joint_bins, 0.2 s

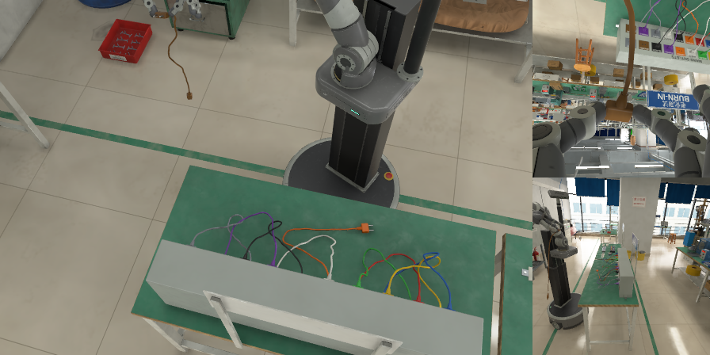R joints 86 27 30 60 -99 -121 43, 459 -418 1501, 65 45 -62, -57 82 1, 31, tips 0 -30 176, 30 93 176, 0 24 178, -30 94 176. Torso joints 878. Base. Camera 1091 554 2471, -35 -35 -87, -64 77 -5

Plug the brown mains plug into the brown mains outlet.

128 128 128 128 128 128 128 26 128 128 128 128 128 128 128 128 128 128 128 128 128 128 128 128
